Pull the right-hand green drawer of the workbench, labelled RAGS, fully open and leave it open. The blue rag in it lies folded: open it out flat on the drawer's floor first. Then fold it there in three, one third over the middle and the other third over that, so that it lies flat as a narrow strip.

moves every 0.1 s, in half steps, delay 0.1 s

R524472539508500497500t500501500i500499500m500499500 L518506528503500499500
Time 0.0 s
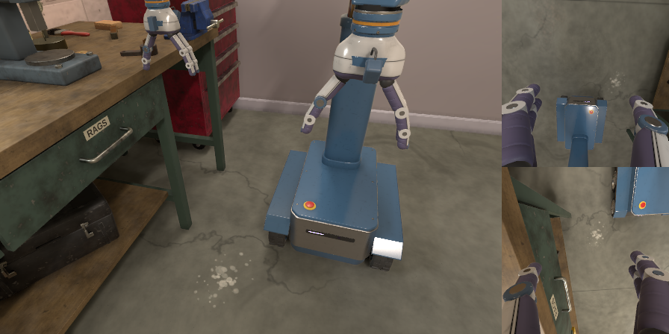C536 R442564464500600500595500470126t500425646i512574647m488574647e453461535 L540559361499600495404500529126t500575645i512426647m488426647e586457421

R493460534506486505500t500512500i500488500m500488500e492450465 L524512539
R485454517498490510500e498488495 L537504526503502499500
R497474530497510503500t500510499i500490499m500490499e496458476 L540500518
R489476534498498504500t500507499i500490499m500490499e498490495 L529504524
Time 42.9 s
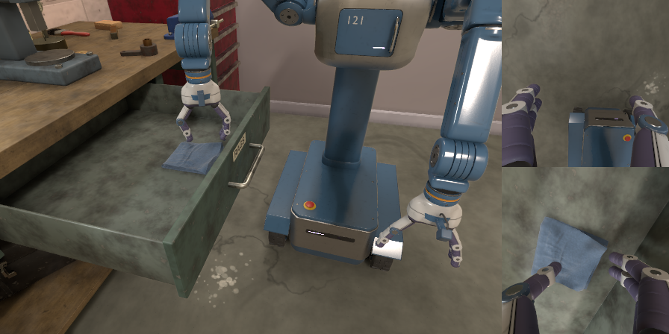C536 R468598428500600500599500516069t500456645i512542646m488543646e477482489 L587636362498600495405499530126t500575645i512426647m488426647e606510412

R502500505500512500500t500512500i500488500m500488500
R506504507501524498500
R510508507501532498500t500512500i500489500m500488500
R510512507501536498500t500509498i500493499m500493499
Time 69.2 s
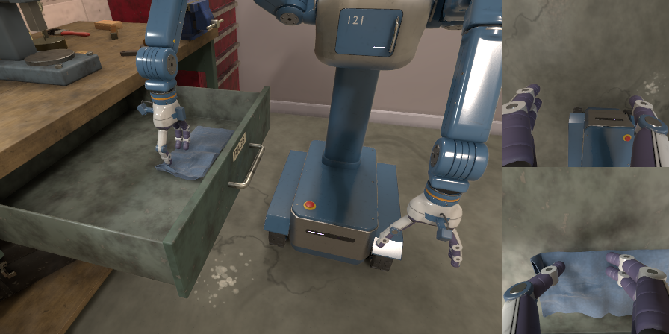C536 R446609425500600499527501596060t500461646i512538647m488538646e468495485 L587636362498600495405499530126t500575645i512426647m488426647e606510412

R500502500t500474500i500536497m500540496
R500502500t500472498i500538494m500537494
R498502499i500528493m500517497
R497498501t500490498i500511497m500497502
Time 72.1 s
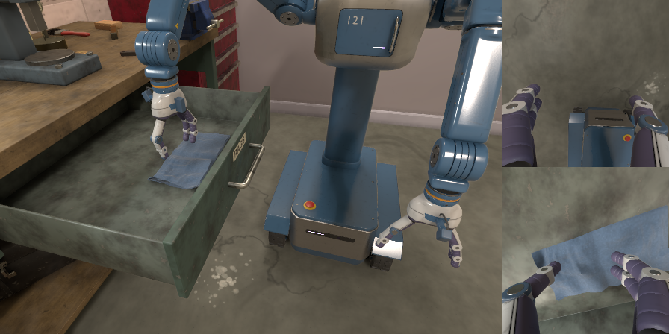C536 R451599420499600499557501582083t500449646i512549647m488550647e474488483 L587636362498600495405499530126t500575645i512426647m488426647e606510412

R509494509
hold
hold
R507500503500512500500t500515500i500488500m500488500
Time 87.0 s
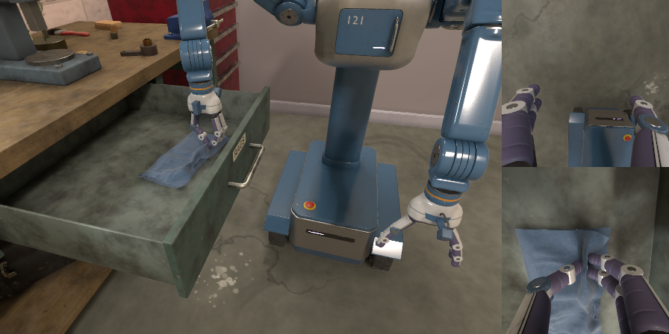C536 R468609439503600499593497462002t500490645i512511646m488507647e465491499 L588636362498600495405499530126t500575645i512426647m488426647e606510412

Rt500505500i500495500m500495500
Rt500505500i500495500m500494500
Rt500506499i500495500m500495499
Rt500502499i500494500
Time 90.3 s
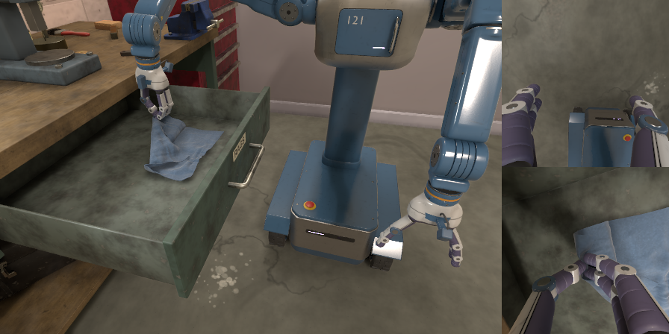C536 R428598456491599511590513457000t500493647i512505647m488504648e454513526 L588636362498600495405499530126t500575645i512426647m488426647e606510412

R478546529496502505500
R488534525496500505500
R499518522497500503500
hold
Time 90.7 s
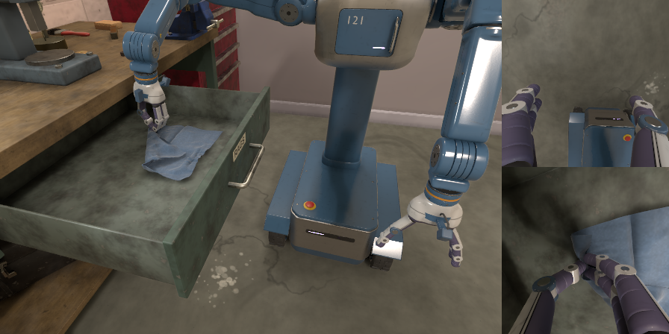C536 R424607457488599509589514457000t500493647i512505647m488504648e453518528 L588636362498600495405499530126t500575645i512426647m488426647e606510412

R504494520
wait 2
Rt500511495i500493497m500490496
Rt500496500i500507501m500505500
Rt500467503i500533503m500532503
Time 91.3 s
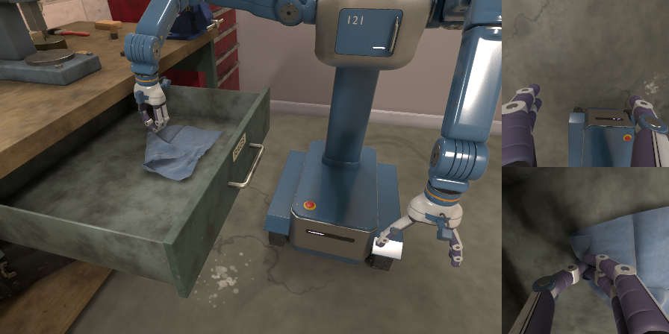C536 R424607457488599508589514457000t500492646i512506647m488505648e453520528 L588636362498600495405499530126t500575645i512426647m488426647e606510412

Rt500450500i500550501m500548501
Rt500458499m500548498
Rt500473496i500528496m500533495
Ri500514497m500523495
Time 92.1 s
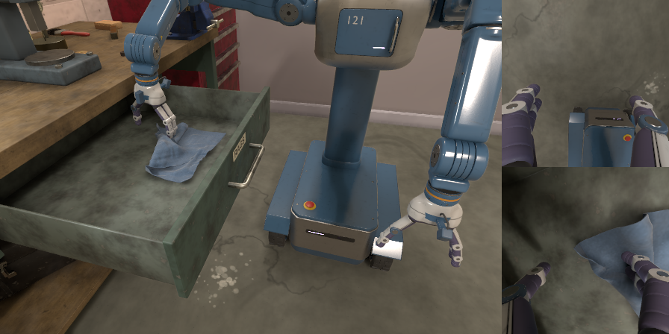C536 R424607457488599508589514457108t500439646i512560647m488567644e453520528 L588636362498600495405499530126t500575645i512426647m488426647e606510412

Rm500494502
hold
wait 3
R504492520
R504482520
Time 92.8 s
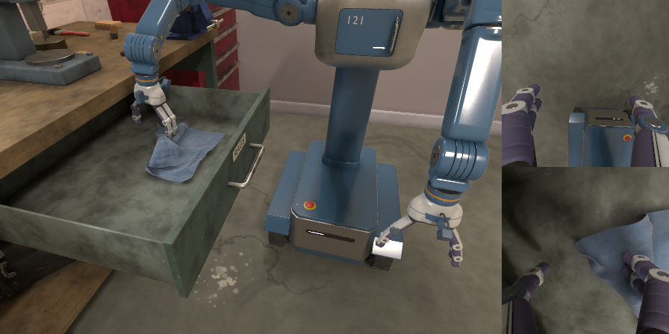C536 R424607457488599509589514457106t500438646i512560646m488562646e453520528 L588636362498600495405499530126t500575645i512426647m488426647e606510412

R504470520
R507464519
R510464518501498498500
R513468510499498497500
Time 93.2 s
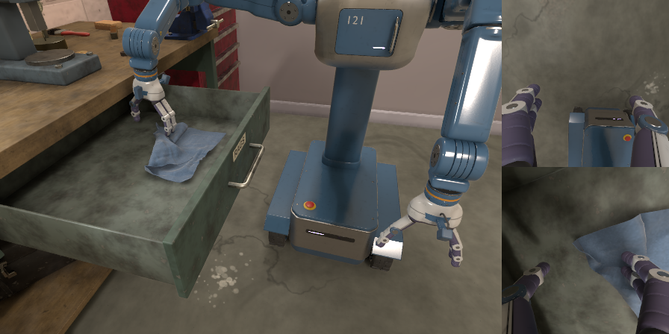C536 R424602457488599508589514457105t500438646i512560646m488561646e453520530 L588636362498600495405499530126t500575645i512426647m488426647e606510412

R518470504499498497500
R522474501497496497500
R522476499497496497500
R521478497497496497500
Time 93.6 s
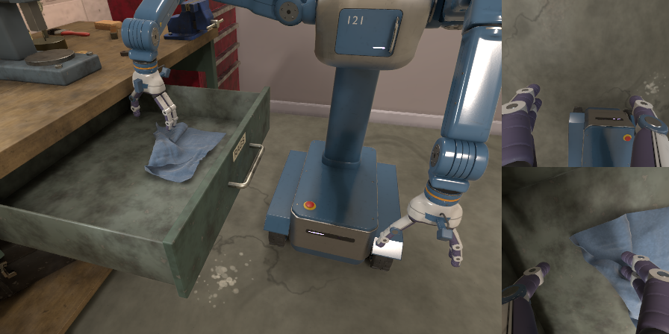C536 R427597454490599507590512459105t500438646i512560646m488561646e454514528 L588636362498600495405499530126t500575645i512426647m488426647e606510412

R521478497498496495500
R522478495498496495500
R522478495497496497500
R520480494499496497500
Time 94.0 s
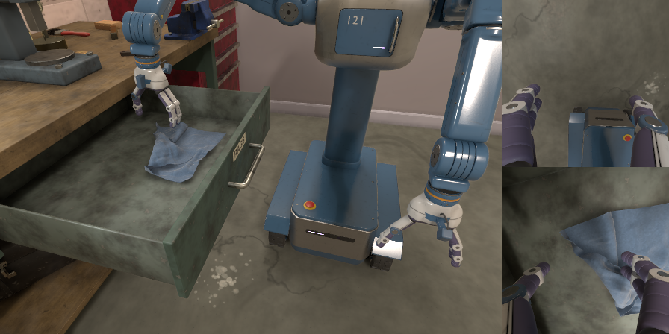C536 R430594450492600506592510461105t500438646i512560646m488561646e456508524 L588636362498600495405499530126t500575645i512426647m488426647e606510412

R520480494500496496500
R521478492498496495500
R521478492498496495500
R521480492497496497500
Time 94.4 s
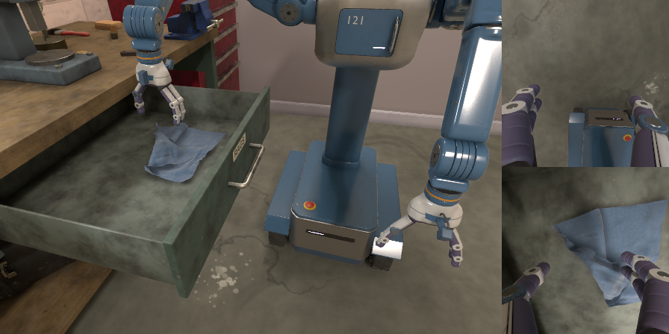C536 R434590446494600504593508464105t500438646i512560646m488561646e458501520 L588636362498600495405499530126t500575645i512426647m488426647e606510412

R522480490497496497500
R522480490498496495500
R520478489498496495500
R518478489497496497500
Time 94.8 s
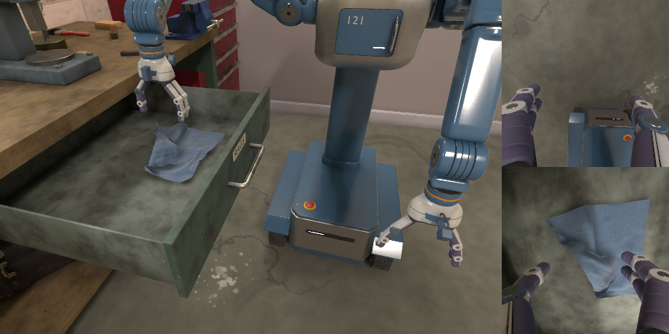C536 R439587442496600503594505467105t500438646i512560646m488561646e461495516 L588636362498600495405499530126t500575645i512426647m488426647e606510412

R520478489499496497500
R520480489499496497500
R520480489498496495500
R518480489498496495500
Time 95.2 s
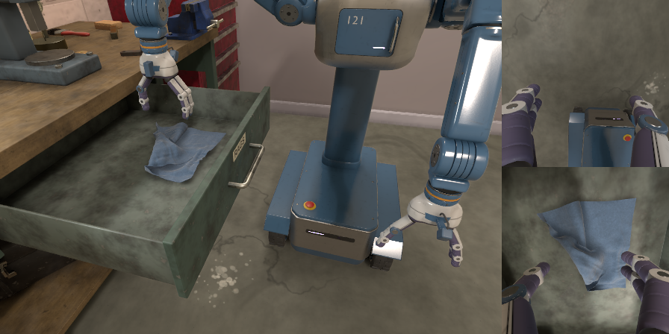C536 R443582437498600501595502470105t500438646i512560646m488561646e465489510 L588636362498600495405499530126t500575645i512426647m488426647e606510412

R516482490497496497500
R512488497
hold
hold
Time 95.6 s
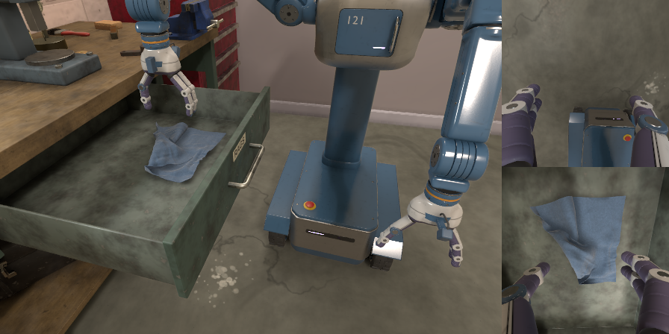C536 R446580433500600500596500472105t500438646i512560646m488561646e467486508 L588636362498600495405499530126t500575645i512426647m488426647e606510412

hold
hold
R502502505500498500500t500505500i500493500m500493500
R505508504500496500500t500511500i500487500m500487500
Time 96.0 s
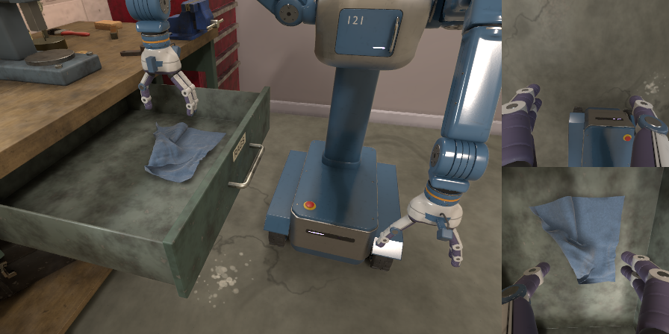C536 R446580433500600500596500473103t500439646i512559646m488560646e467486508 L588636362498600495405499530126t500575645i512426647m488426647e606510412

R507512503502494501500i500487500m500487500
R507512503502494501500t500508500i500487500m500487500
R508512502500494500500t500505500i500487500m500487500
R508512502500496500500t500505500i500488500m500487500
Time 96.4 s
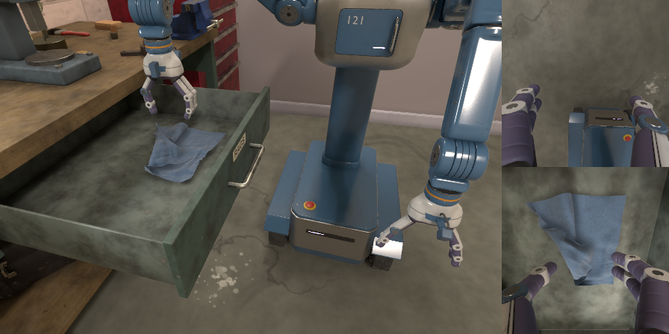C536 R447582432499600501597501477078t500449646i512544646m488545646e468486505 L588636362498600495405499530126t500575645i512426647m488426647e606510412

R508514502500494500500t500507500i500488500m500488500
R509516500500492500500t500509500i500488500m500488500
R510518498500492500500t500509500i500488500m500488500
R510520498499492502500t500511500i500488500m500489500
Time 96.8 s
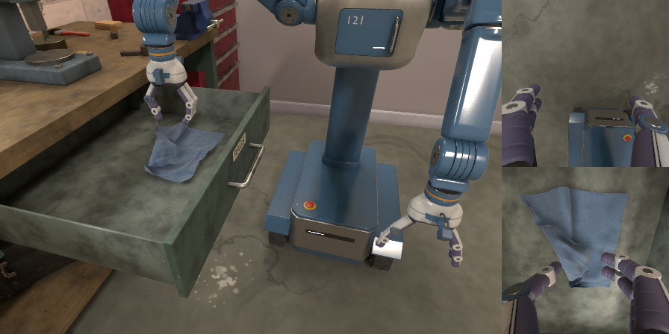C536 R449586431499600501598501482055t500458646i512529647m488530646e469486502 L588636362498600495405499530126t500575645i512426647m488426647e606510412

R510520498499490502500t500512500i500488500m500489500
R512522497500490500500t500512500i500495500m500494500
R512520497500490500500t500512500i500495500m500496500
R512520497500492500500t500513500i500498500m500496500
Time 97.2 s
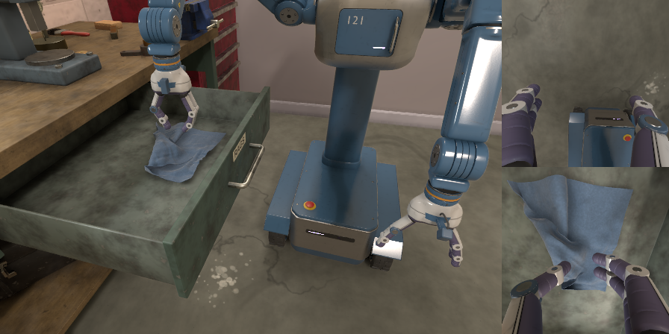C536 R451591428499600501599501489028t500474646i512518647m488519646e470486496 L588636362498600495405499530126t500575645i512426647m488426647e606510412

R510520498499492502500t500504499i500496499
R510520498499492502500t500513495i500488496m500487496
R510520498500490500500t500505498i500497499m500497499
R512518499500490500500t500512496i500493498m500494498
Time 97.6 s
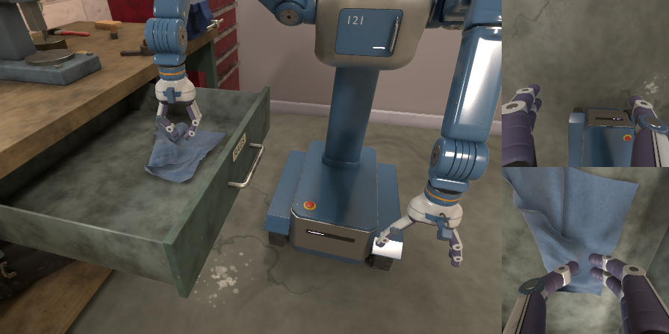C536 R453596426498600500600502496007t500486643i512510644m488510644e472486491 L588636362498600495405499530126t500575645i512426647m488426647e606510412

R510518498500492500500t500497502i500504502m500503502
R510516498500492500500t500495503i500506502m500505502
R507514499499494502500t500494503
R506510501499494502500
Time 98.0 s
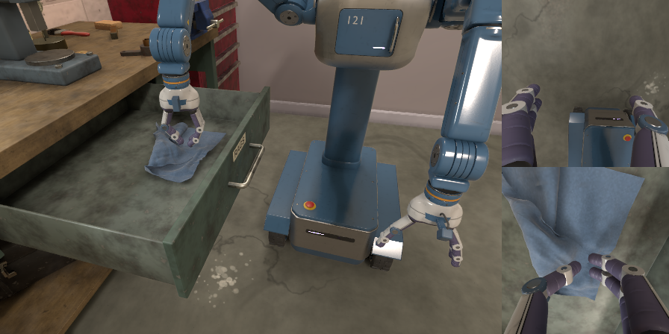C536 R455600424498600500600502502012t500484645i512514646m488514646e473487487 L588636362498600495405499530126t500575645i512426647m488426647e606510412

R505508503500496500500
R505508503500496500500
R505508503500496500500
R505510503500496500500
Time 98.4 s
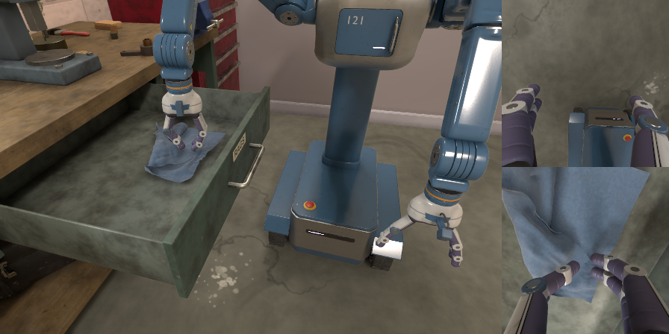C536 R456602423497600500600503505015t500483645i512516646m488515646e475487484 L588636362498600495405499530126t500575645i512426647m488426647e606510412

R503516503
R499524506
R498530508
R499528506
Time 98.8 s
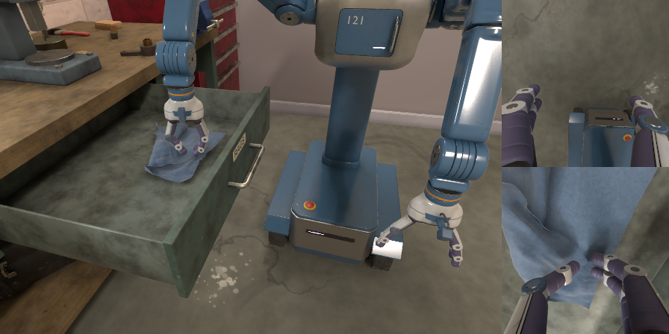C536 R457607423498600500600502507015t500483645i512516646m488515646e474490481 L588636362498600495405499530126t500575645i512426647m488426647e606510412

R501516507
hold
hold
hold
R498500508t500486500i500515500m500515500
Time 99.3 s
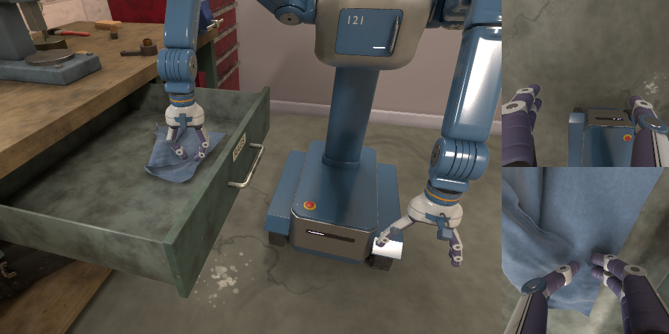C536 R457609423497600500600503507015t500483645i512515646m488515646e474491480 L588636362498600495405499530126t500575645i512426647m488426647e606510412

R496500509t500470500i500530500m500531500
R493500510t500455497i500546497m500546497
Rt500451494i500555492m500556492
R496502509t500468499i500557486m500557486
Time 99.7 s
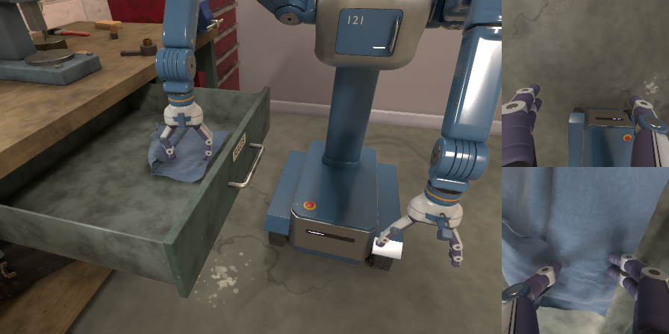C536 R456609423498600500600502507085t500447645i512549646m488550646e474491480 L588636362498600495405499530126t500575645i512426647m488426647e606510412

R494500508t500488502i500536490m500532492
R494496508i500502503m500500503
R496496509t500500501i500484509m500484509
R496496509t500499500i500483509m500485508
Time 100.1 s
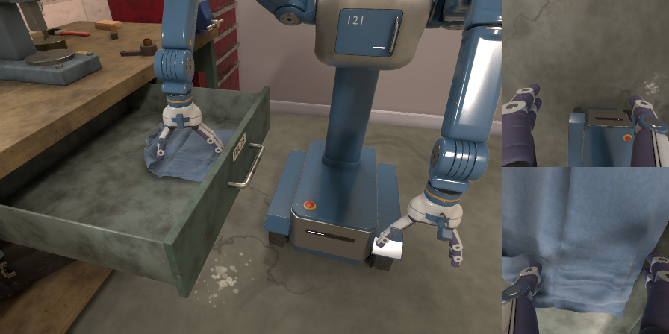C536 R455610423498600500600502507126t500426646i512588639m488586640e473491480 L588636362498600495405499530126t500575645i512426647m488426647e606510412

R494498508i500490505
R494498508500500500500m500496502
R494498508i500496502m500496502
R494498508i500495502
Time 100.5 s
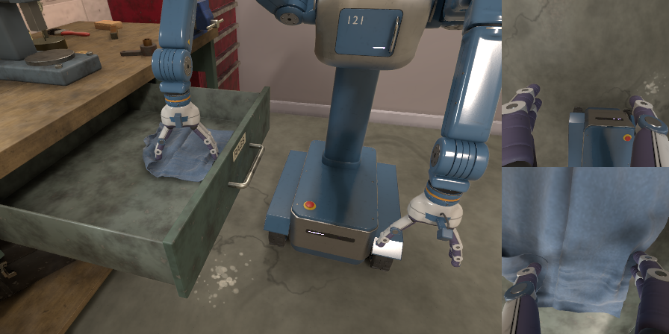C536 R454609423498600500600502507126t500425645i512577645m488576646e473492481 L588636362498600495405499530126t500575645i512426647m488426647e606510412

R494498508
R496500509i500496502
R496500509500500500500m500498501
R494500508i500496502
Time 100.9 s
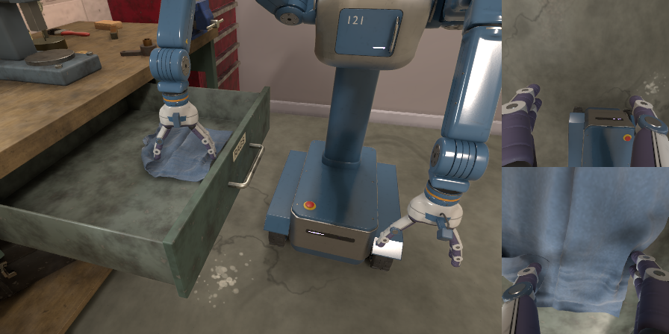C536 R453609424498600500600502507126t500425645i512575646m488574647e472492482 L588636362498600495405499530126t500575645i512426647m488426647e606510412

R494500508
R494500508
hold
R494500508
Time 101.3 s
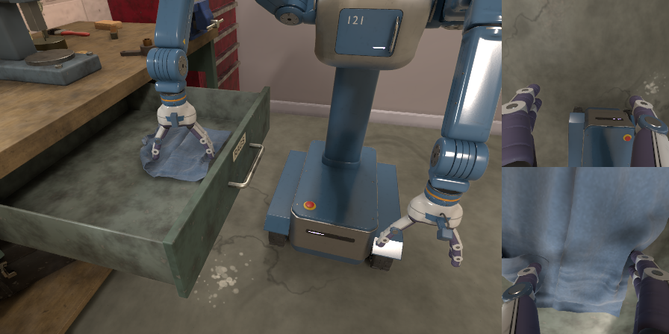C536 R452609424499600500600501507126t500425645i512574647m488573647e471493482 L588636362498600495405499530126t500575645i512426647m488426647e606510412

R494500508
R494500508m500499500
R494500508502500501500m500499500
Rm500501500
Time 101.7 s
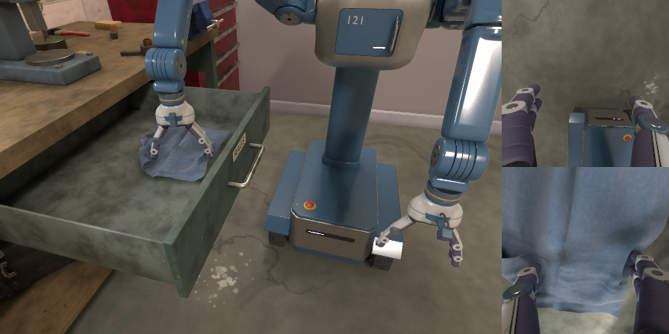C536 R451609424499600500600501507126t500425645i512574647m488573647e471493483 L588636362498600495405499530126t500575645i512426647m488426647e606510412

R496500509i500497501m500501500
R496498509
R494498508
R494500508i500498500
